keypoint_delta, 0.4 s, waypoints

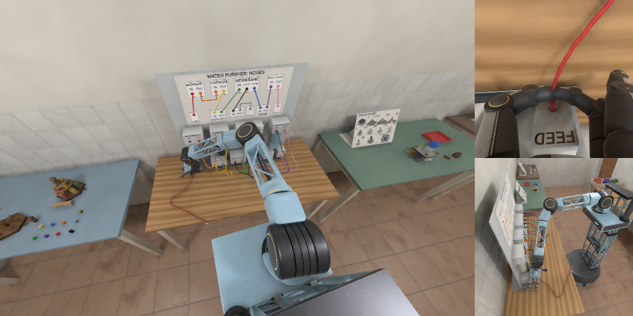R -341 1043 731, -6 98 20, -100 -5 -8, 0, tips 0 -12 157, 30 103 173, 0 7 159, -30 96 176. Base. Head -16 50. Camera 1894, 0 76 64, 100 0 0

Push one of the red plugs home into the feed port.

R501499501516501502487499499t500487502i500521484m500515501r500523486 B501500499
